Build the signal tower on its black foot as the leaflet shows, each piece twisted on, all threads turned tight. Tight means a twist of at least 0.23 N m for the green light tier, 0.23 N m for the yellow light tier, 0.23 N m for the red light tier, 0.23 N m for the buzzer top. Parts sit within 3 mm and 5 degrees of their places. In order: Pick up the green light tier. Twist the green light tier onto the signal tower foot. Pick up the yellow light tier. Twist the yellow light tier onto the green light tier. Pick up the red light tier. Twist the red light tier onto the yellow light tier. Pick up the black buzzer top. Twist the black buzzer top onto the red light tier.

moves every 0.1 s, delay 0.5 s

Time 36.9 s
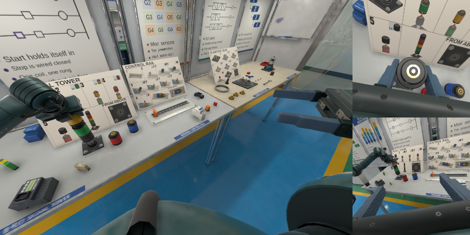C539 R558535308415515550551503586110e621575225 L392577344463577552581500559049e376561255

L500503501501507500500
L501503501501515500500
L501503501501524500500
L502503501500531500500
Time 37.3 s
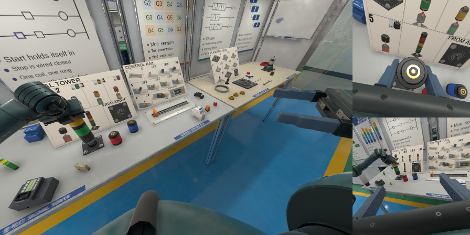C539 R558535308415514550551503586110e621575225 L392579344462577552581500559049e376561255

L503503501500536500500
L503503500500538500500
L503503500500539500500
L502503499500538500500
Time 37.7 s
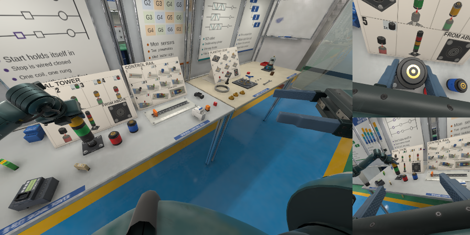C539 R558535308414514550551503586110e621575225 L392579344473577558591500542049e373560249

L501503499501538500500
L500503498501538501500
L500502498501537501500
L499502498500535501500
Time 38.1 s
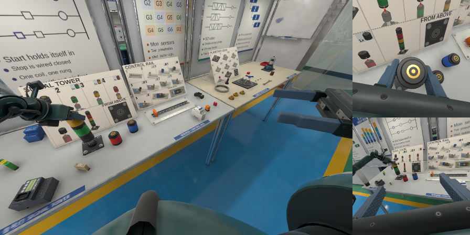C539 R558535308414514550551503586110e621575225 L394579345507577564599500489049e370557240

L498502499501527501500
L496502500501518501500
L496502500501511501500
L495502500501507501500
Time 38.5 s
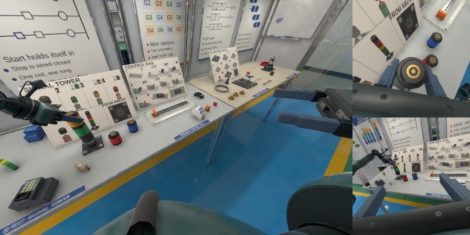C539 R558535308415514550551503586110e621575225 L396580344540576551579500439049e371558244

L495502501
hold
hold
L499501501500500500500
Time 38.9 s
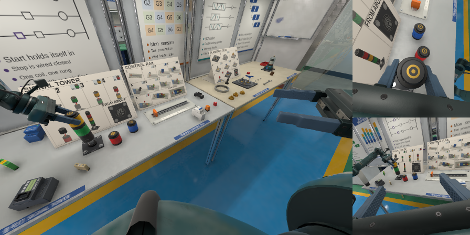C539 R558535308415514550551503586110e621575225 L397580343553576537558499419049e373559251

hold
hold
hold
L500500500
hold
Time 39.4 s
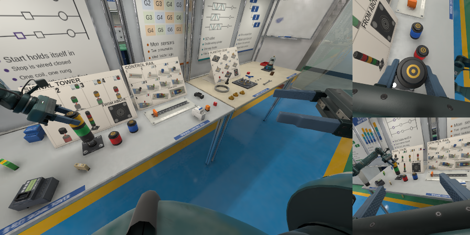C539 R558535308414514550551503586110e621575225 L397580343553576536557500418049e373559251

hold
hold
L500500501500500500527
hold
hold
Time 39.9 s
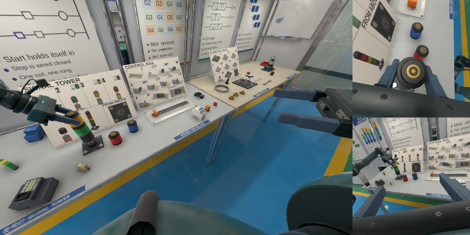C539 R558535308415514550551503586110e621575225 L397580343553576536557500418049e374559251

hold
hold
hold
L498497498
L489486494500501501500
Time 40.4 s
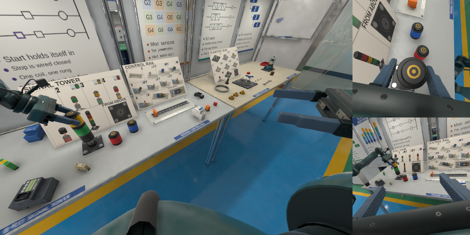C539 R558535308415515550551503586110e621575225 L397580343553576536557500418067e374559251

L481473489500500501500
L485466479500496500500
L498469471500490500500
L518486467499484501500
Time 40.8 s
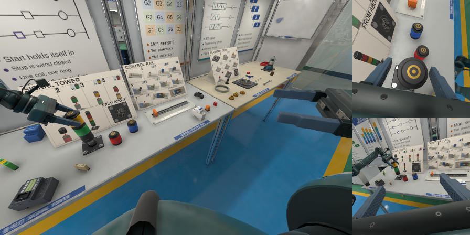C539 R558535308415515550551503586110e621575225 L397579343553576536557500418076e374558251

L536506469499479500500
L545525482499476500500
L544536499499475500500
L540542514500476499500
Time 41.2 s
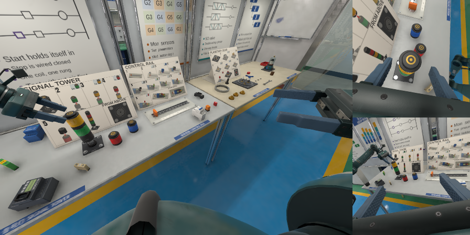C539 R558535308415515550551503586110e621575225 L392567335550577540562501421076e370553243

L535544523500477499500
L528540525500480499500
L522534524500484500500
L514525519500489500500
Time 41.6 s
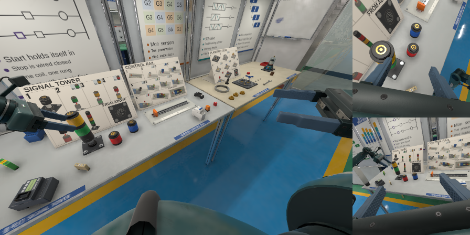C539 R558535308414514550551503586110e621575225 L408575328533578553584501446076e367552230

L509517513500492500500
L504509507
hold
hold
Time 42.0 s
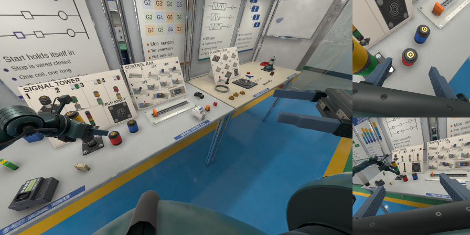C539 R558535308415515550551503586110e621575225 L420592338517578561596501472076e372563242

hold
hold
L499513505
L499525511499499499496
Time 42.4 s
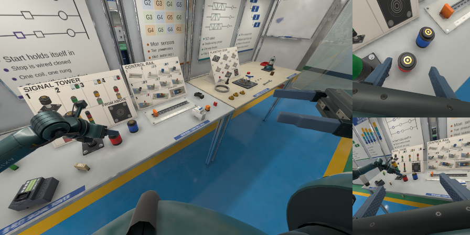C539 R558535308415515550551503586110e621575225 L423596341512578562598501479076e375567246

L499531513
L500528513
L501525512
L501520511500500500496
L502516508
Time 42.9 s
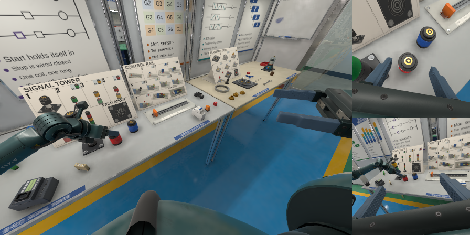C539 R558535308415515550551503586110e621575225 L422601343513578561598500480072e376569247

L501512505
L501506503
hold
hold
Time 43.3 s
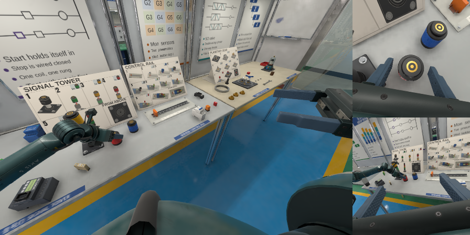C539 R558535308415515550551503586110e621575225 L423612349513578561598500480068e379574249

L500499500501499500460
L499500500501499500460
L500500500500500500460
L500500500500500500460
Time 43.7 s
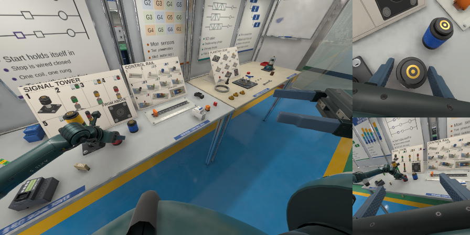C539 R558535308415515550551503586110e621575225 L423615350513578561598500480068e380575250

L500500500500500500460
L500500500500500500490
L499500500500500500490
L500500500500500500490
hold
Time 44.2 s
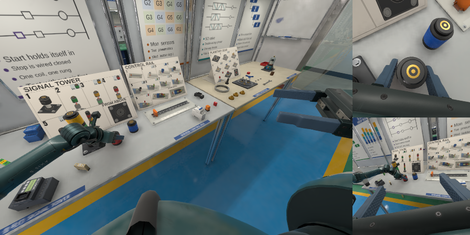C539 R558535308415515550551503586110e621575225 L423615350513578562598500480049e380575250

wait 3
L499481499500499500500
L497461498500498500500
L493444496500494500500e491478505
L490439492499490500500
L485437486499483500500
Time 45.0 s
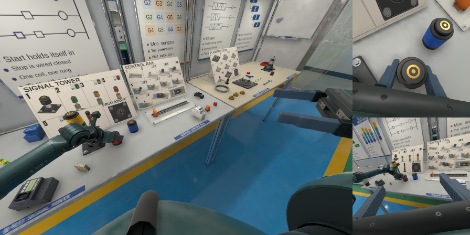C539 R558535308415515550551503586110e621575225 L423615350513578562598500480049e380575250

L480438481499478500500
L475442477500472501500
L472447474500468501500
L472456474499468500500
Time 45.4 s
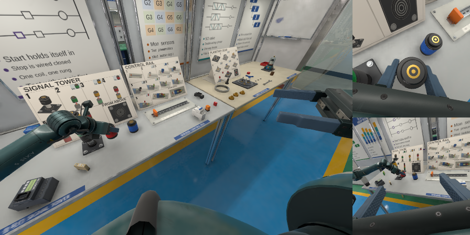C539 R558535308415514550551503586110e621575225 L420594348507578562599500489049e377568252

L475466476499471500500e498479507
L481477481499478500500e496478502
L486485487500485500500e496482499
L493493493500492500500e498491500
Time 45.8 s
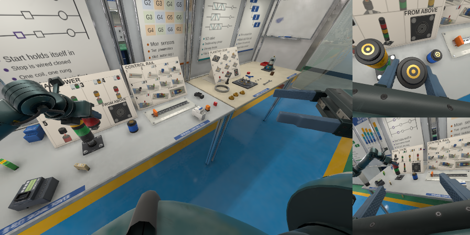C539 R558535308415514550551503586110e621575225 L411570339483578561596500527049e375559254

Le500496501
hold
hold
L491502513
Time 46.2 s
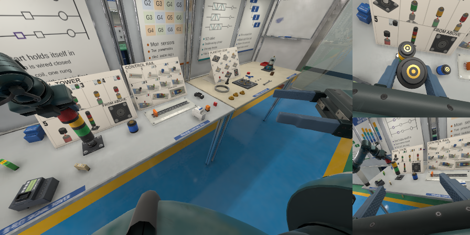C539 R558536308415514550551503586110e621575225 L403559330465578552583499556049e374551255

L482503525
L479505530
L481505528
L486507521500500501500
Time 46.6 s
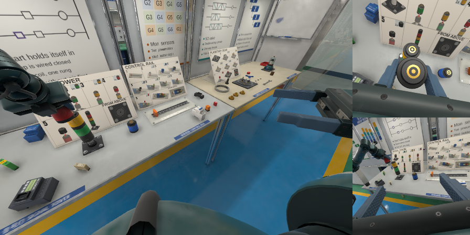C539 R558535308415515550551503586110e621575225 L402558330464578551581500559049e374550255

L491510513
L495510506
L498508502
L500508500
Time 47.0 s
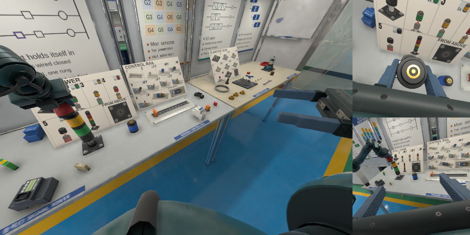C539 R558535308415515550551503586110e621575225 L394560340464578551581500559049e375550258

L501508500
L500506500
L499504500
hold
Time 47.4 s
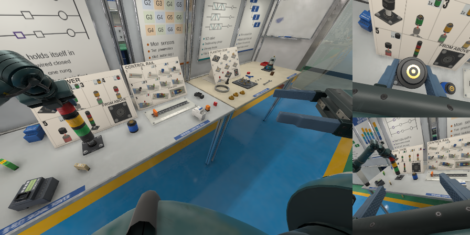C539 R558535308415515550551503586110e621575225 L392564344463578550581501559049e375552258

hold
L500504501500507500500
L500503501500515500500
L501503501500524500500
L502504501499530500500
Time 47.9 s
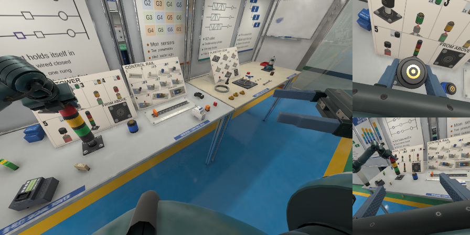C539 R558535308415514550551503586110e621575225 L392565344463578551581500559049e375552258

L502504501500535500500
L503504500500538500500
L502504500500539501500
L502503499500539501500
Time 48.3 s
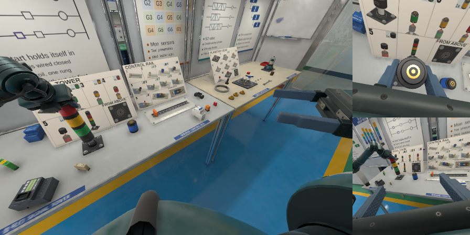C539 R558535308414514550551503586110e621575225 L392565344474578557591500542049e373552252

L501503499500539501500
L501503499500539501500
L500503498500537501500
L499503498501534501500
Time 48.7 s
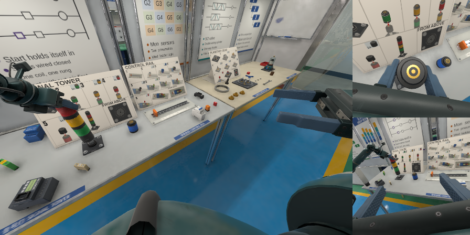C539 R558535308414514550551503586110e621575225 L394566344507578562599500490049e369551244

L498503499501527500500
L497503500501518500500
L496503500500511501500
L496503500500507501500
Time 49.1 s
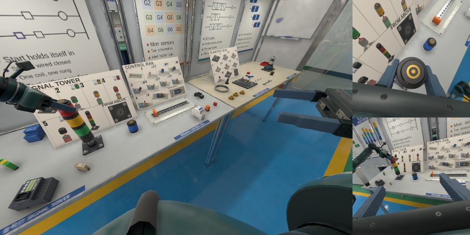C539 R558535308415514550551503586110e621575225 L396566344539578549579499439049e371552248

hold
hold
L499501501500500500500
hold
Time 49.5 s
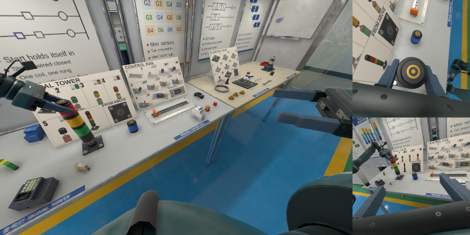C539 R558535308415514550551503586110e621575225 L396566343552578536559499419049e373553254

hold
hold
L500500500
hold
hold
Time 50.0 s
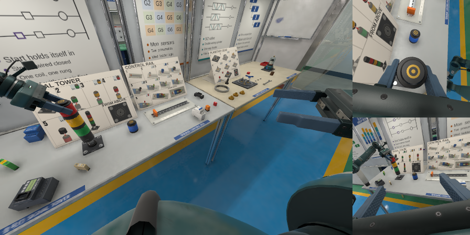C539 R558535308415514550551503586110e621575225 L397566343552578535557499418049e374552255

hold
L500500501500500500527
hold
L500500500
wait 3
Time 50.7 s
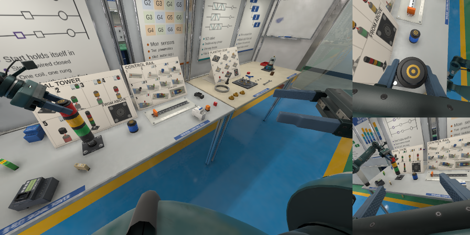C539 R558535308415514550551503586110e621575225 L397566343552578536557499418053e374552254

hold
L493491497500501500500
L483477492500502500500
L474463483500498500500
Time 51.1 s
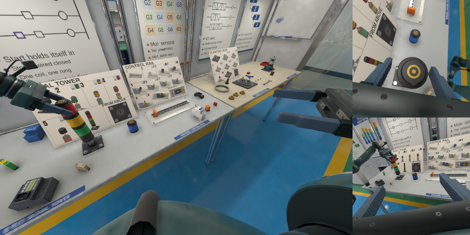C539 R558535308415515550551503586110e621575225 L397566343552578536557499418076e374552254

L471456473500492500500
L470457463500484501500
L471462455499476501500
L471469449499470500500
L471476446499467500500
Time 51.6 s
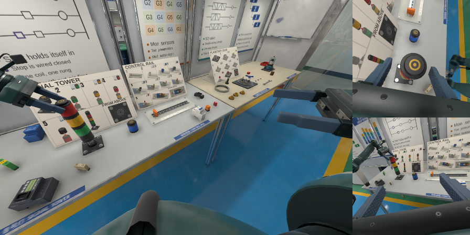C539 R558535308415515550551503586110e621575225 L391557339552578535557499418076e373549253

L471491445499467500500
L471509445499467500500
L472524446499468500500e523466407
L473535448499470500500e532470418
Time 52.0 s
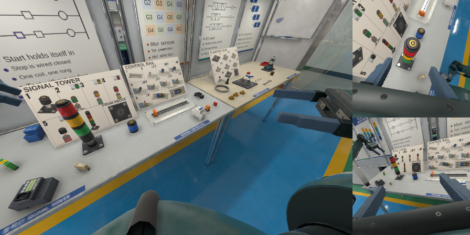C539 R558535308414514550551503586110e621575225 L378541321537578550580500441076e367542234

L474542452500473499500e535478435
L475546454500474500500e536483446
L477548456499475500500e533485459
L479550458499476500500e529487469
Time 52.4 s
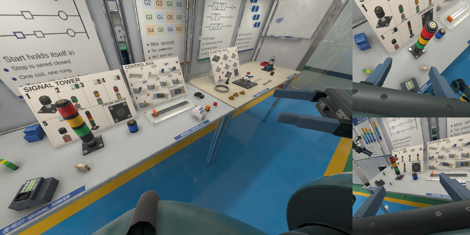C539 R558535308414514550551503586110e621575225 L366543298509579561599500485076e370531197

L479552460499477500500e524488478
L480554460499478500500e519489484
L482551463499480500500e512493491
L484545468500482500500e506500494
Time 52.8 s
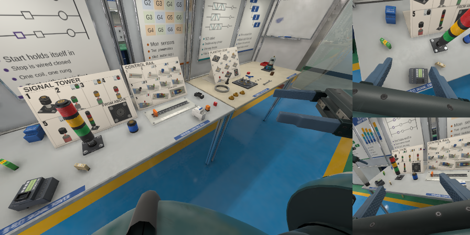C539 R558535308414514550551503586110e621575225 L356562278486579560597500524076e385523174

L487537474500486500500
L491526482500490500500
L495516489499494500500
hold
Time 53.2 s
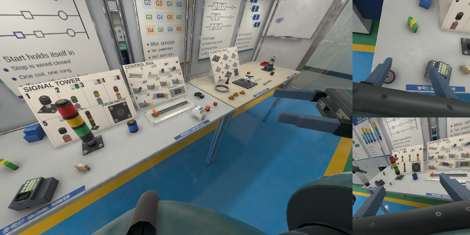C539 R558535308415515550551503586110e621575225 L348584262468579552585500553076e393519167

hold
L500501499
L498510492500499500500
L495520487500498500497
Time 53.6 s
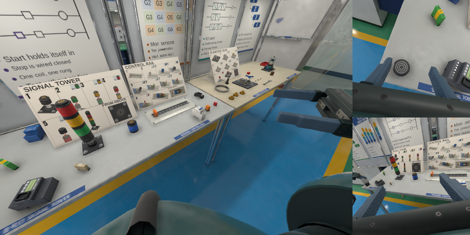C539 R558535308415515550551503586110e621575225 L344596253460579546576500566076e394521166

L492529494
L491534505500500500497
L491532510
L492526509
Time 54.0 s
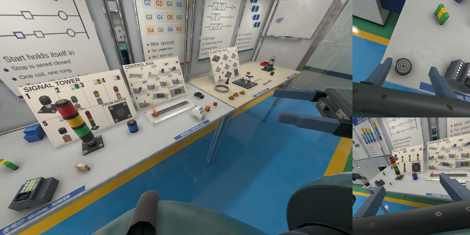C539 R558535308415515550551503586110e621575225 L344598252460579546575500566076e394522165

L494519507
L495514505
L497507503
hold
